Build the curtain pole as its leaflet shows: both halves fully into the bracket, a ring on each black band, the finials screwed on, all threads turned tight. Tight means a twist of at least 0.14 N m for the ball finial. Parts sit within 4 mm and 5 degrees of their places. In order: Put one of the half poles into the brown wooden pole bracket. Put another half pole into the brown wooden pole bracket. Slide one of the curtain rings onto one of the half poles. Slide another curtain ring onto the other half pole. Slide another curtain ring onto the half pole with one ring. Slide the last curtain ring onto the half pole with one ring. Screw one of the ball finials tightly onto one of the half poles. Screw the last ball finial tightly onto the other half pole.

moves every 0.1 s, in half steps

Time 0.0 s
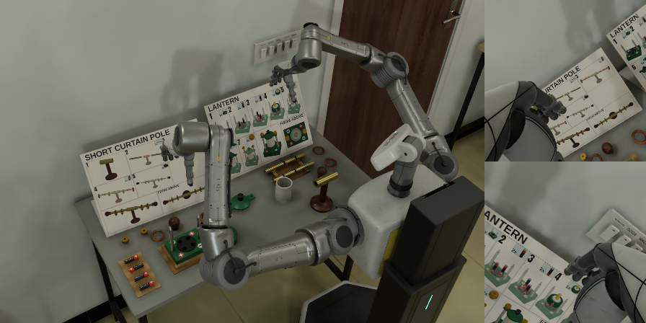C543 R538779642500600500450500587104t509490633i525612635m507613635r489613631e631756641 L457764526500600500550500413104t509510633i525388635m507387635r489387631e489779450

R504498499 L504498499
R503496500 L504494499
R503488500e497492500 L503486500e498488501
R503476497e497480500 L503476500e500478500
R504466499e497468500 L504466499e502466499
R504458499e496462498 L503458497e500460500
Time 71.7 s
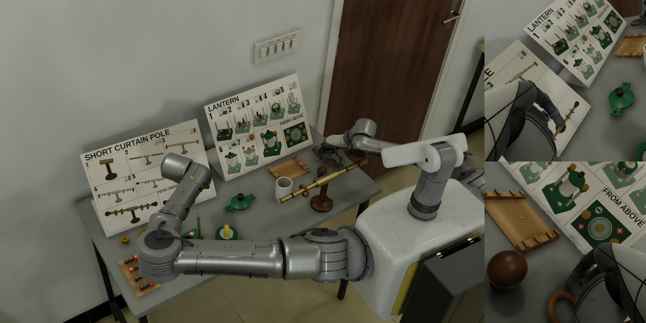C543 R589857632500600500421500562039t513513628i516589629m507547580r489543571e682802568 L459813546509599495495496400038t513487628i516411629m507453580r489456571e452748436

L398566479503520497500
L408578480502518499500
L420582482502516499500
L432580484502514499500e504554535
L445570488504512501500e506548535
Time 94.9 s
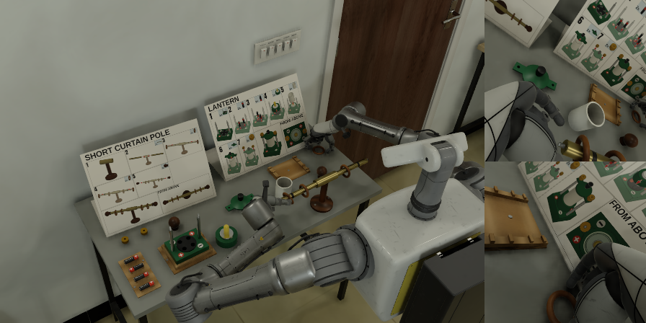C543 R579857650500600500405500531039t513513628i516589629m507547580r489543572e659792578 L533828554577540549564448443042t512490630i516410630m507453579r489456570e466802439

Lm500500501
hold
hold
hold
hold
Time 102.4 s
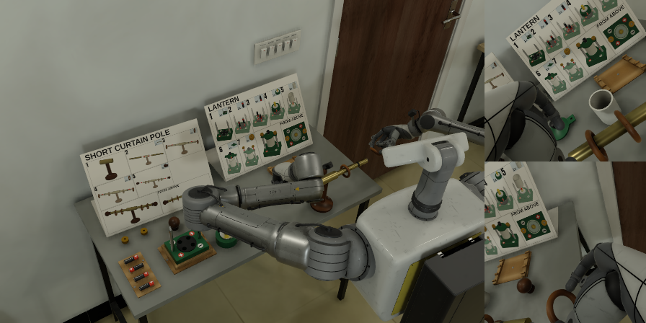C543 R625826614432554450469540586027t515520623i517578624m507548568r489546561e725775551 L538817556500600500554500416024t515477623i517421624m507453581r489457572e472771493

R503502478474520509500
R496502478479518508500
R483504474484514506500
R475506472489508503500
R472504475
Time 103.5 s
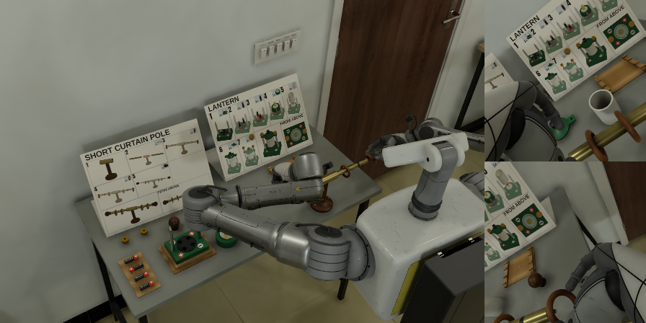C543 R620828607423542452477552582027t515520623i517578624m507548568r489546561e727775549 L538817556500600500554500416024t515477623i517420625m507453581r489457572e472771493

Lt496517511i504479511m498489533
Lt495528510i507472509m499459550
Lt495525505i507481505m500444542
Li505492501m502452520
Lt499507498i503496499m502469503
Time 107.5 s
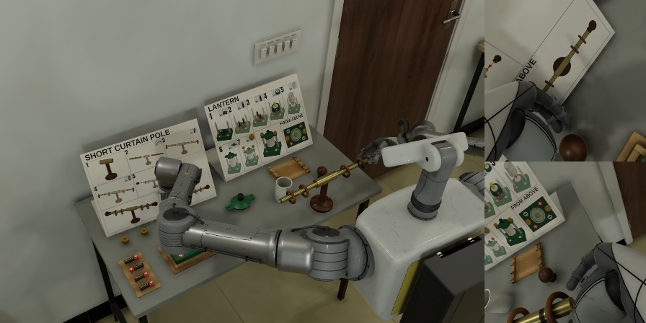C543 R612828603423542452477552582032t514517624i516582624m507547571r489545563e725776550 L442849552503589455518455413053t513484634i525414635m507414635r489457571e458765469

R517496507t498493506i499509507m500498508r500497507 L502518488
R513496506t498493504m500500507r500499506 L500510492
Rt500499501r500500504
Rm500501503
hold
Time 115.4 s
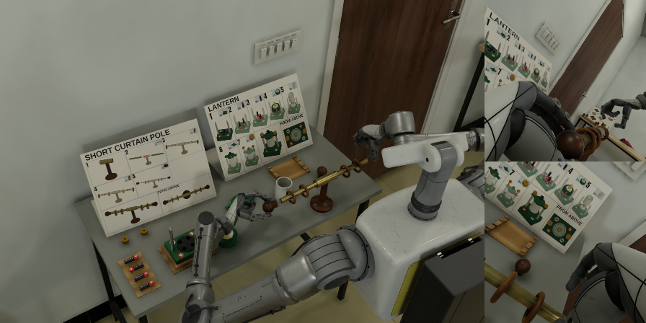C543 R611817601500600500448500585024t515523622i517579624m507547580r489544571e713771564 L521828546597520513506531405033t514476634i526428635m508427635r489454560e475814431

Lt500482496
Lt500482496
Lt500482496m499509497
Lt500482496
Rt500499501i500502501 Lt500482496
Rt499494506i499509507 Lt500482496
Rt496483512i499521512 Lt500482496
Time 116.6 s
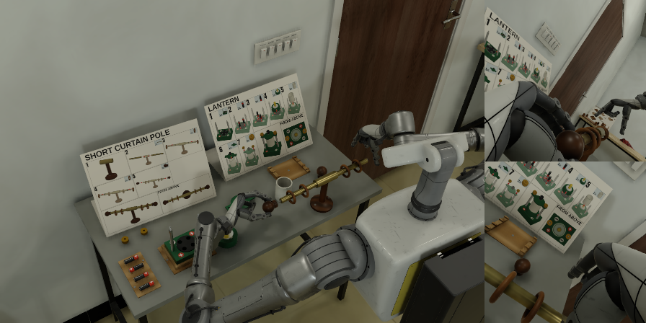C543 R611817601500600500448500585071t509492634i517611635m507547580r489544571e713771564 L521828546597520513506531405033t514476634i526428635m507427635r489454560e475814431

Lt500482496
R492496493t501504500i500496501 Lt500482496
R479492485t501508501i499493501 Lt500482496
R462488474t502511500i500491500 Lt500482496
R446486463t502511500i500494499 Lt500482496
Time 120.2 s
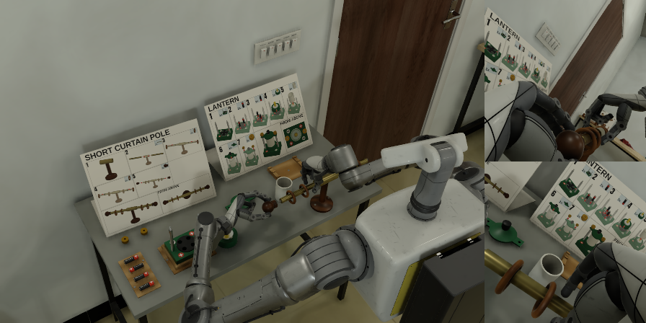C543 R560826569500600500447500585015t515529634i517573635m507547580r489544571e656794577 L521828546597519513506531405033t514476634i526428635m507427635r489454560e475814431

Rt501505500i500495500 Lt500483496
Rt501504500i500495500 Lt500482496
Rt500504500i500495500 Lt500482496
Rt500504500i500495500 Lt500482496
Rt500499500 Lt500482496
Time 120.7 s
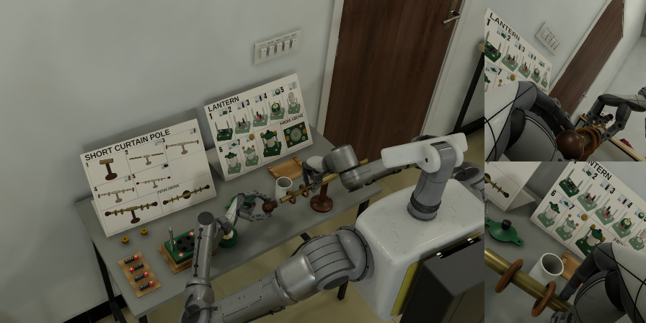C543 R560826569500600500447500585007t516534635i517566636m507547580r489544571e656794577 L521828546597519513506531405033t514476634i526428635m507427635r489454560e475814431

Rt501512496i502488496m500500498r500500499 Lt500482496
Rt502524491i504476490m500500496r500500497 Lt500482496
Rt504534485i506469484 Lt500482496
Rt504533486m500500497r500500497 Lt500482496
Rt504533486i506469485m500500497r500500497 Lt500482496
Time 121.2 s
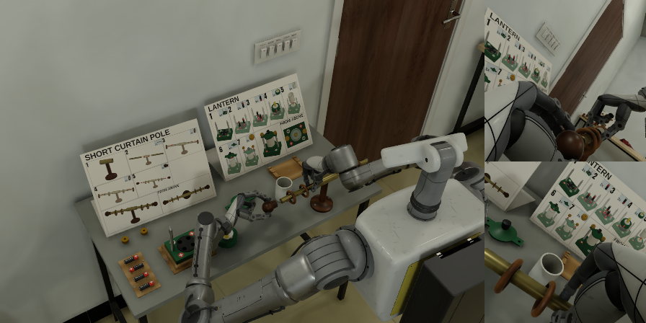C543 R560826569500600500447500585004t516536634i517564635m507547577r489544568e656794577 L521828546597519513506531405033t514476634i526428635m507427635r489454560e475814431

Rt504533486m500500497r500500497 Lt500482496
Rt504533485m500500497r500500497 Lt500482496
Rt504533486m500500497r500501497 Lt500482496
Rt504533486m500500497r500501497 Lt500482496
Rt504532486m500500497r500501497 Lt500482496
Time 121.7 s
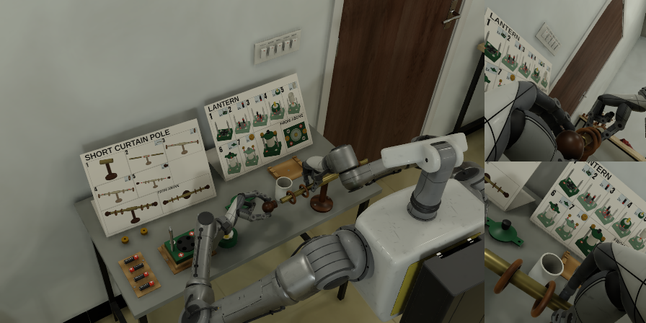C543 R560826569500600500447500585004t516536634i517564635m507548572r489544564e656794577 L521828546597519513506531405033t514476634i526428635m507427635r489454560e475814431

Rt504533486m500500497r500501497 Lt500482496
Rt504533486m500500497 Lt500482496
R504498499t504533486m500501498r500501499 Lt500482496m500508497
Rt504533486r500501499 Lt500482496
R506498502t504532486m500501499 Lt500482496
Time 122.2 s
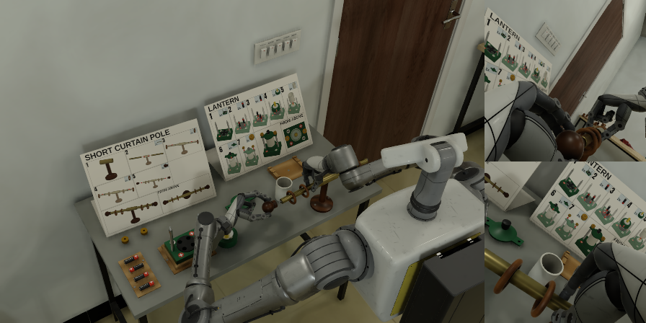C543 R560826569500600500447500585004t516536634i517564635m507549568r489546560e656794577 L521828546597519513506531405033t514476634i526428635m508427635r489454560e475814431

Rt504532486 Lt500482496
Rt504532486 Lt500482496
Rt504532486 Lt500482496
Rt504532486 Lt500482496
Rt504532486 Lt500482496
Rt504532486 L506498500t500482496
Rt504532486 L508496500499500502500t500482496
Rt504532486 L510496501499498502500t500482496
Rt504532486 L510496501499498504500t501482496
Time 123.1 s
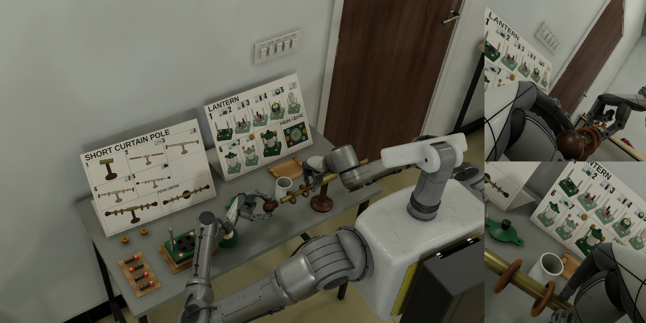C543 R560826569500600500447500585004t516536634i517564635m507549568r489546560e657794577 L522828547597520513506531405033t514476634i526428635m508427635r489454560e474814431

Rt504532486 L512498502t501482496
Rt504532486 L510496503499498502500t501482496
Rt504532486 L510496503t501482496i498509497
Rt504532486 L510498503t501482496
Rt504532486 L511498503t501482496
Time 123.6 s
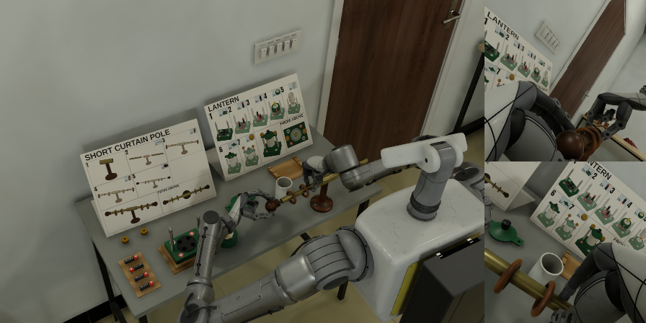C543 R560826569500600500447500585004t516536634i517564635m507549568r489546560e657794577 L524828547597521514507531405033t514477634i525428635m508427635r489454560e474814431

Rt504532486 L511498503t501482497
Rt504532486 L510496503499500502500t501482496
Rt504532486 L510498503t501482496
Rt504532486 Lt501482496i499508498
Rt504532486 Lt501482496m499508498
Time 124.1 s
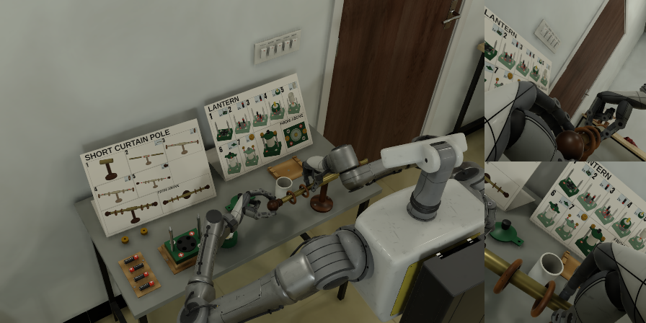C543 R560826569500600500447500585004t516536634i517564635m507549568r489546560e657794577 L525828548597522514507530405033t514477634i525428635m508427634r489454560e474813432

Rt504532486 Lt501482496
Rt504532486 Lt501482496
Rt505532486 L504498501502500501500t501482496
Rt505532486 L504496499509500505500t501482496
Rt505532486 L506496500517498512500t501482496
Rt505533486 L507494498533498522500t501482496
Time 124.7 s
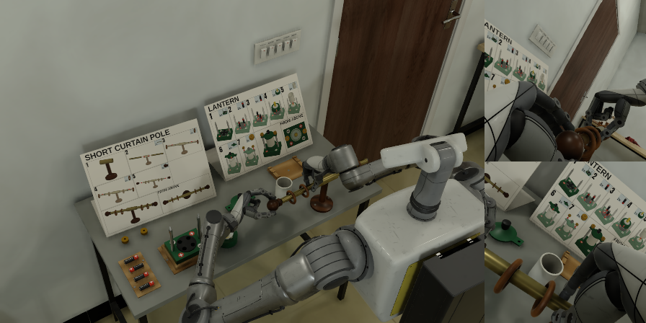C543 R560826569500600500447500585004t516536634i517564635m507549568r489546560e657794577 L525828548595526517505539408033t514477634i526428635m507427635r489454560e475815431

Rt505532486 L507494496551500532500t501482496e534538500
Rt505532486 L511494493570500544500t501482496
Rt505532486 L511494493584498553500t501482496e560558501
Rt505533486 L511494491590498556500t501482496e563558505
Rt505532486 L511496491591500557500t501482496e561552512
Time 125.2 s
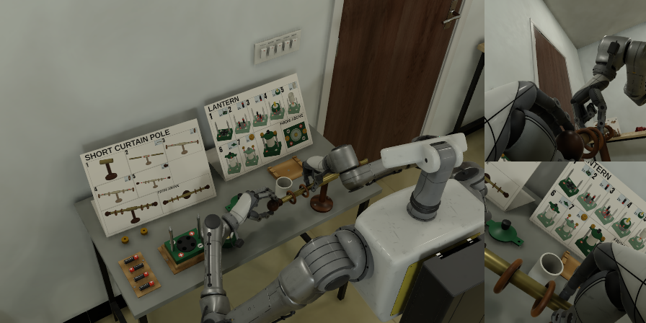C543 R560826569500600500447500585004t516536634i517564635m507549568r489546560e657794577 L526827547579544543478585452033t514477634i525428635m507427635r489454560e487827430

Rt505532486 L511500491591500557500t501482496e560546516
Rt505532486 L511502491591500557500t501482496e556538517
Rt505533486 L511504493591498559500t501482496e549532519
Rt505533486 L511504493589498558500t501482496e542528521
Rt505532486 L510504495582500552500t501482496e533522521
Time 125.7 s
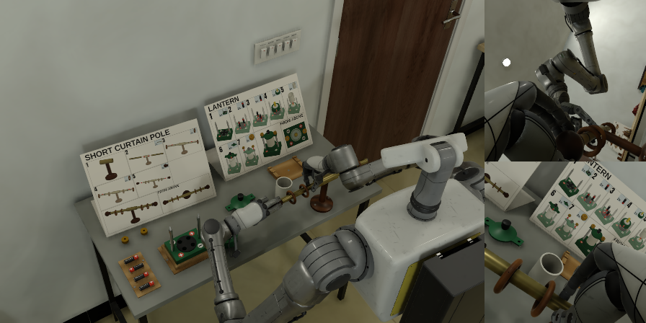C543 R560826569500600500447500585004t516536634i517564635m507549568r489546560e657794577 L526828547557530576435574519033t514477634i525428635m507427635r489454560e500836432

Rt505532486 L507504496570500544500t501482496
Rt505532486 L507504498554500535500t500482496
Rt505533486 L506502500536500526500t500482496
Rt505533486 L504500499519502514500t500482496
Rt505532486 Lt500482496
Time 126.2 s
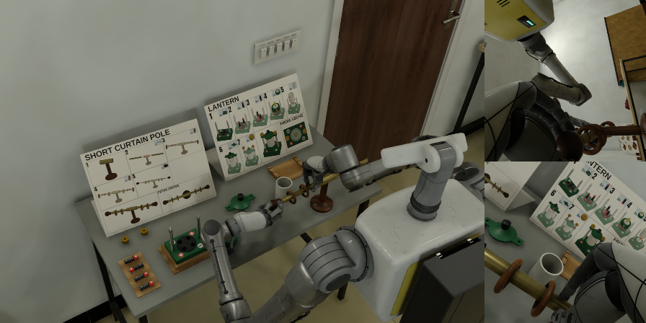C543 R560826569500600500447500585004t516536634i517564635m507549568r489546560e657794577 L526828547552514584422547541033t514477634i526428635m507427635r489454560e505839435

Rt505532486 Lt500482496
Rt505532486 Lt500482496
Rt505533486 Lt500486498i499506499m500506498
Rt505533486 L504498499498500499500t500495499i500502499m500502499
Rt505533486 L504498499493500496500t500501500i500499500m500499500
Rt505532486 L503496497481502488500
Rt505532486 L501492498465502477500i500499500m500499500
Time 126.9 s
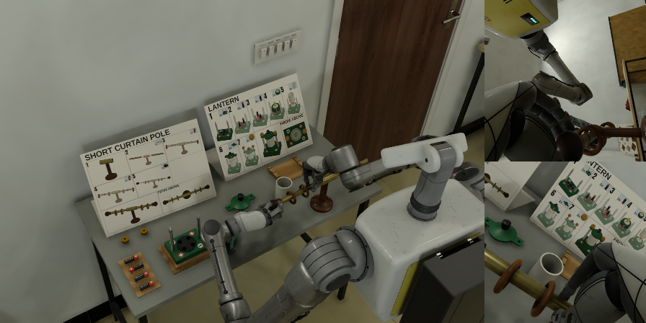C543 R560826569500600500447500585004t516536634i517564635m507549568r489546560e657794577 L527828546553517583424552538036t514479634i526427635m507426635r489454560e504839434

Rt505532486 L499490502439502461500t500500499i500499500m500499500
Rt505532486 L499490504418504446500t500502500i500497500m500497500e465478491
Rt505533486 L498490506408504439500t499504500i500493500m500493500r500501503e455472489
Rt505533486 L496492505404504437500r500502506e453470490
Rt505532486 L496494507404504437500t500501500i500495500r500502508e450466491
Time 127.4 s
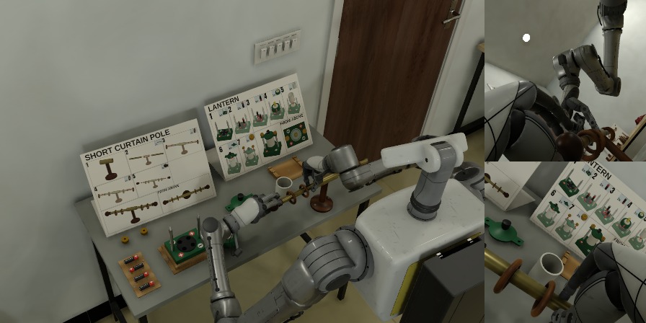C543 R560826569500600500447500585004t516536634i518564635m507549568r489546560e657794577 L526827547570541559458590487046t513482634i526421635m507420635r489455563e495833432

Rt505532486 L495496509404502437500t500499500r500502507e446460492
Rt505532486 L495500509403502439500t500498500r500501505e442454493
Rt505533486 L495502509403502439500t500498500e439446496
Rt505532486 L495504509403502439500r500500502e437438502
Rt505532486 L496506507404502437500e437432508
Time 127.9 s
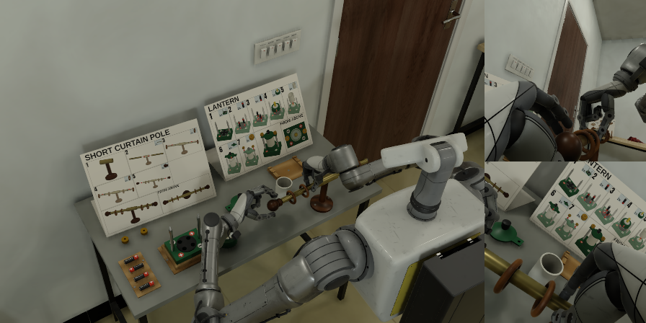C543 R560826569500600500447500585004t516536634i518564635m507549568r489546560e657794577 L526827548593531521500557418046t513481634i526419635m507419635r489457571e480820431

Rt506533486 L498506506403502439500e438428512
Rt506533486 L499508504403502439500
Rt506533486 L499510502403502439500e457442516
L500510500403502441500e468456515
L502508499403502441500e475464513
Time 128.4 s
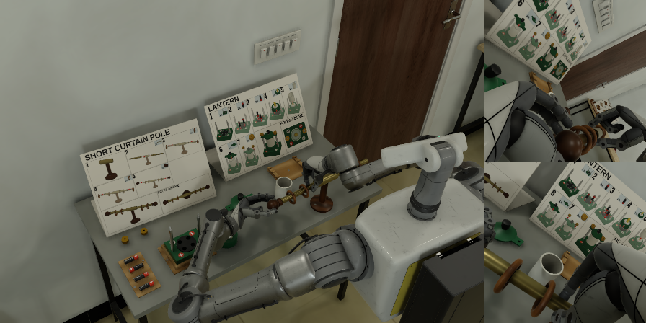C543 R560826569500600500447500585004t516536634i518564635m507549568r489546560e657794577 L525828548599488510506470405046t513480634i526419635m507419635r489457571e468805434

L506508495403502441500e476462518
L506508494403502439500e482468518
L506506494407502442500e490482512
L508504494416502447500e495492509
L508502494428504455500e498498508
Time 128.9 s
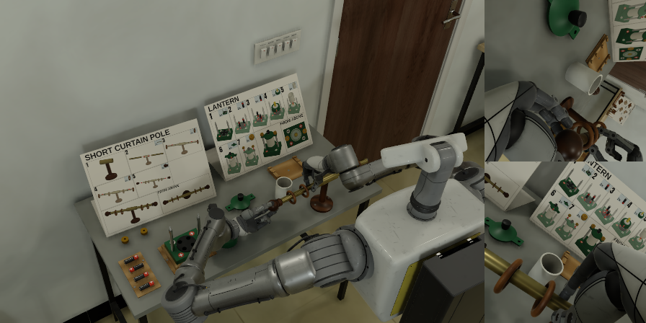C543 R560826569500600500447500585004t516536634i517564635m507549568r489546560e657794577 L525829548585457531475416452046t513480634i526419635m507419635r489457571e464799436

L506502495447502467500e500498508
L504500495463502478500e501500504
L503498497480502490500
hold
L504498501500500500500
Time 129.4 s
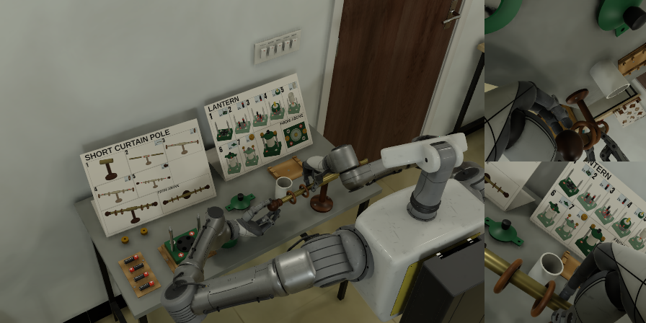C543 R560826569500600500447500585004t516536634i517564635m507549568r489546560e657794577 L525829548576454546455412485046t513480634i526419635m507419635r489457571e464798437

hold
L502498499t500498500i500501500m500501500
Lt501495500i500504500m500504500
L502498499502500501500t501495500
Lt501495500i500504500m500504500
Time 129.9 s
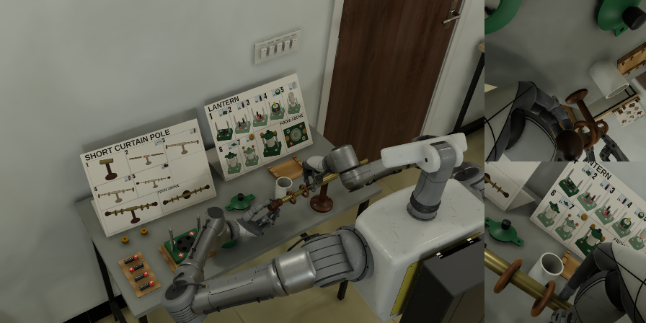C543 R560826569500600500447500585004t516536634i517564635m507549568r489546560e657794577 L525829548576453546455412484038t514477634i526422635m507422635r489457571e464799437

L504498499502500501500t500501500i500504500m500504500
L504498499503500503500t500501500m500504501
L504498501505500504500i500504500m500504500
L502498501509500505500i500504500m500499500
L502498501516498509500
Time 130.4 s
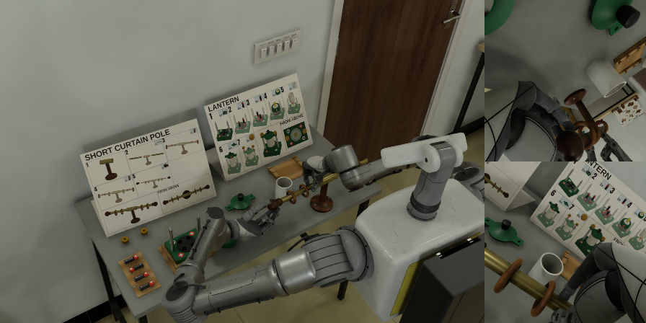C543 R560826569500600500447500585004t516536634i517564635m507549568r489546560e657794577 L526829548577453543458412479036t514478634i526426635m507425635r489457571e464799437

L501498502533498521500t501495499i499500500m500503499
L498494506550498534500t501488498i499503499m500507499r500499498
L498494506573498547500t501489498r500500497
L498490506593498559500t501488498i500505499m500507498r500500497
L498488506604496565500t501487498i500506499r500500497e543560484
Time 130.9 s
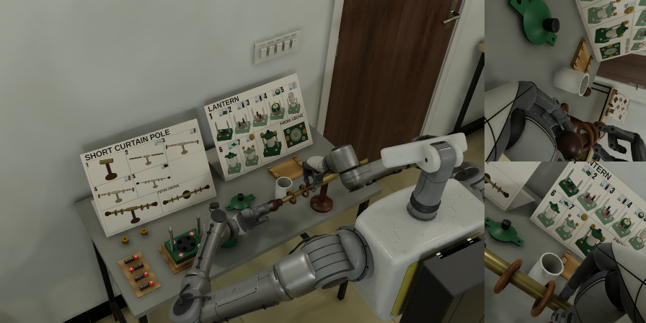C543 R560826569500600500447500585004t516536634i518564635m507549568r489546560e657794577 L525828548593467519490431429034t514476634i526427635m507425636r489457568e469807433

L499486504605496567500t501485497i499507498m500508497r500500497
L502486501605496567500t501484496m500509497r500500497
L502486499606496565500t501483496i499507498m499510497r500500497
L503486497606498565500t501483496r500499497e569570500
L504488495604498565500t501484496r500499497e567562506
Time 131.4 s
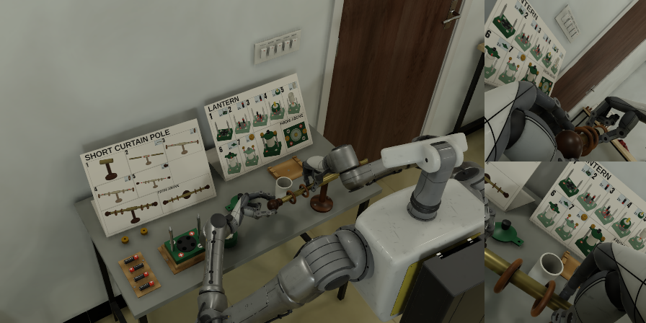C543 R560826569500600500447500585004t516536634i517564635m507549568r489546560e657794577 L525827548598515511509519402033t514475634i526427635m506425636r489456564e483824430

L507488492606498565500t501484496r500499497e569558513
L507490490606498565500t501484496e570554517
L508492488605498567500t500484496r500499498e565546522
L507496490605498567500t500484496i499508498m500510496r500498499e560538524
L507498490603500567500t500484496e553530526
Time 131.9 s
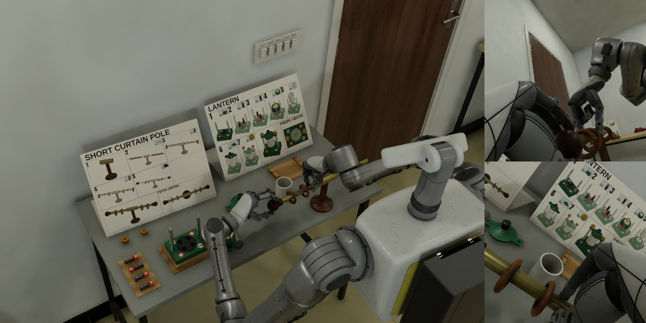C543 R560826569500600500447500585004t516536634i518564635m507549568r489546560e656794577 L526827547578544545475587458033t514475634i526427635m506425636r489454560e500837433

L508500488603500567500t500484496e544524526
L506504487605500567500t500484496e539518524
L505506489603500567500t500484496e530514524
L504506493589500558500t500484496
L502504494571500549500t500484496
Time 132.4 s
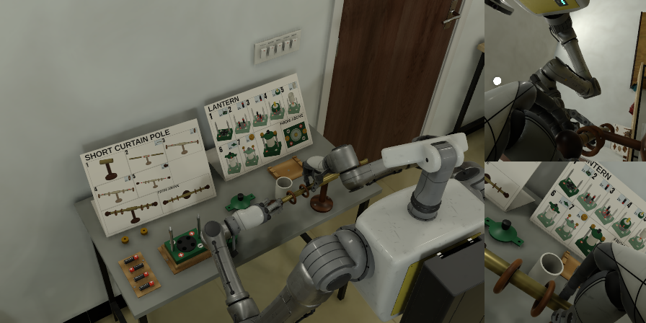C543 R560826569500600500447500585004t516536634i518564635m507549568r489546560e656794577 L526828546556525579429565529033t514475634i526427635m506425635r489453560e511842437

L501502496552502535500t500484496
L501502496536502526500t499484496
L501500496519502514500t499484496
Lt499484496
Lt499484496
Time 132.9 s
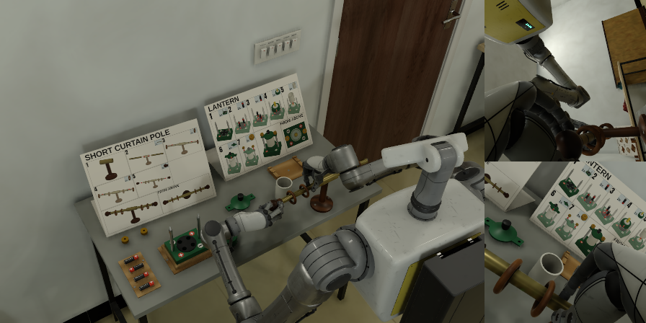C543 R560826569500600500447500585004t516536634i518564635m507549568r489546560e656794577 L526828546553515584421545542033t514475634i526427635m506425635r489453560e513843439

Lt499484496
L499498498498500499500t499488498i499506499m500508498
L499496496496500499500t500496499i500502499m500503499
L501496496491500495500t500501500i500499500m500499500
L501494496479500487500
L501492496463502476500t500501500i500499500
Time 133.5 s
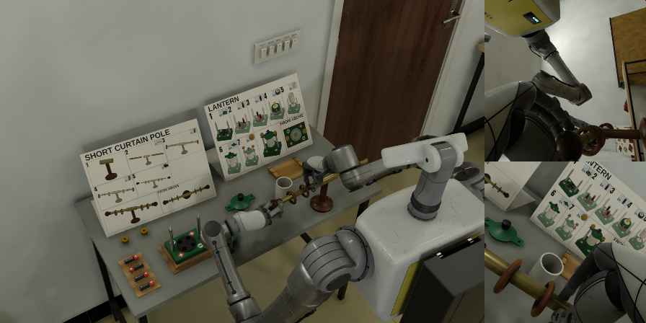C543 R560826569500600500447500585004t516536634i518564635m507549568r489546560e656794577 L526828546553518583423551538036t514477634i526425635m506423636r489453560e513842438

L500488500439502461500i500499500m500499500
L499488504418502448500t500502500i500497500m500497500
L498490506405502440500t499504500i500495500m500494500r500501503
L498492508404502437500t499504500i500495500r500501506
L497494510404500437500t500502500i500496500m500498500e459478483
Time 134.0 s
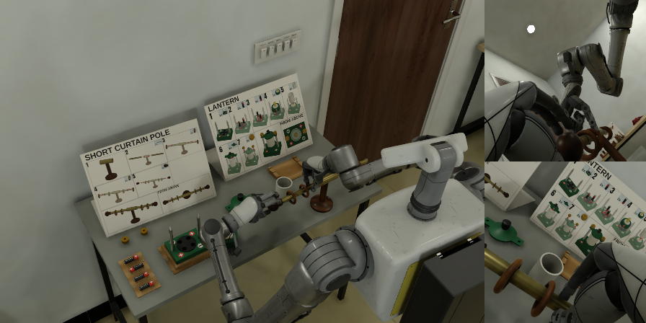C543 R560826569500600500447500585004t516536634i518564635m507549568r489546560e657794577 L526827546571544555461590479046t513481634i526420635m506418636r489454565e506840436

L495496509404500437500t500499500r500501506e451474481
L495498509404500437500r500502505e449470482
L497502510404500437500r500502504e448468484
L497504510404500437500e444462485
L498506508404500437500r500500501
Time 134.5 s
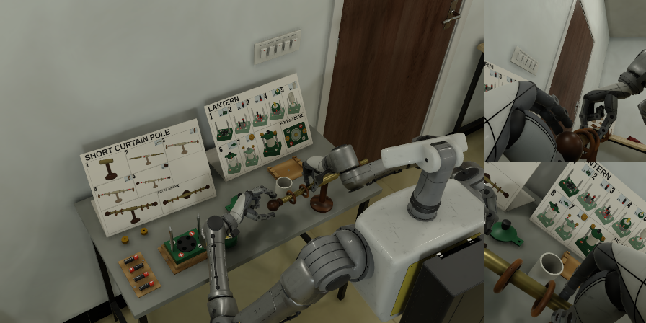C543 R560826569500600500447500585004t516536634i518564635m507549568r489546560e657794577 L525827547594529519502550414045t514480634i526418635m506419636r489457571e493832431

L498506506403500439500
L501508504403500439500
L501510502403500439500e435438499
L502512501403500439500e438434504
L501512498403500439500e443436510
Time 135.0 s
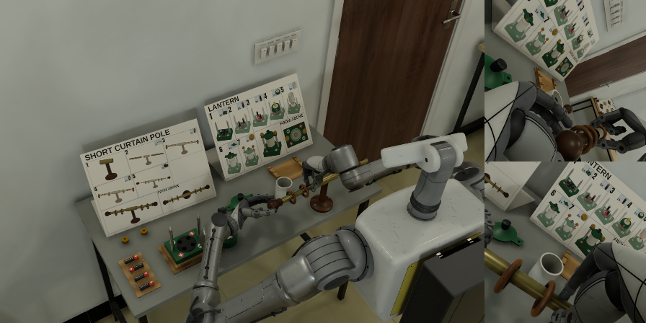C543 R560826569500600500447500585004t516536634i518564635m507549568r489546560e657794577 L525828548598485511505463407045t514480634i526418635m506419636r489456571e477817430

L503510497403500439500e450440514
L504508495403500439500e455442518
L506506494407502441500e460446521
Rt508533485i506470485 L506506494416502447500
L506502494428502455500
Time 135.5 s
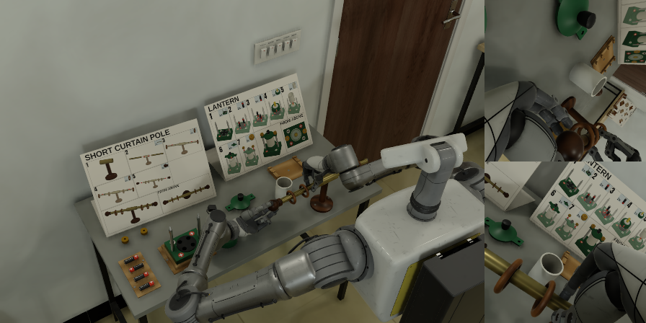C543 R560826569500600500447500585004t516536634i517564635m507549568r489546560e657794577 L525829548582456537469413462045t514480634i526418635m506419636r489456571e467804434

L506500495447502467500
L506498495465502479500
L505498497482502490500
hold
L502498501500500500500
hold
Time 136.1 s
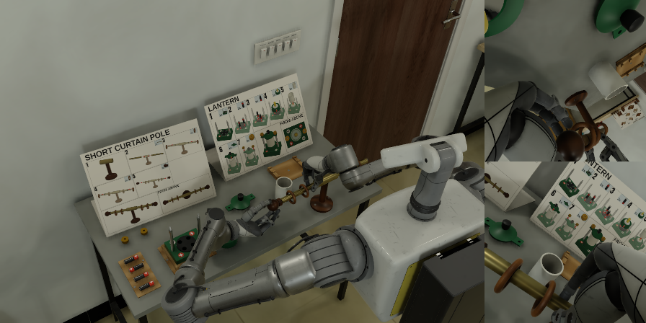C543 R560826569500600500447500585004t516536634i517564635m507549567r489546560e657794577 L525829547576454546457411483045t514480634i526418635m506419636r489456571e464800435

Lt500498500i500501500m500503499
L504498499t501495500i500505500m500506499
L504498499502500501500
Lt501496500i500505500m500504500
L504498501502502501500t500501500i500504500m500499500
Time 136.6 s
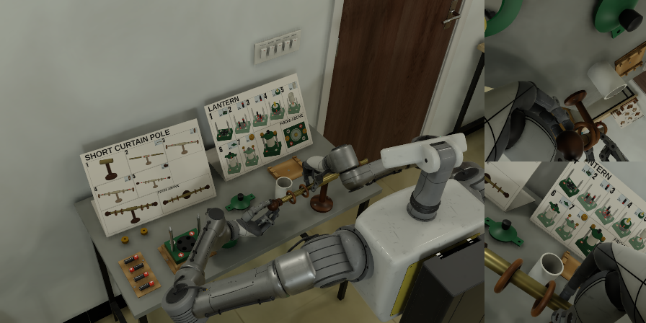C543 R560826569500600500447500585004t516536634i517564635m507549567r489546560e657794577 L525829548576454546457412482037t514477634i526424635m506424635r489456571e464800435

L504498501503502503500i500504500
L504498501505500504500i500505500
L504496501511500505500t500499500i499500500
L504496501516500509500t501493499i499501500m500502500
L503496503532500520500t501490498i499502499m500504499r500500497
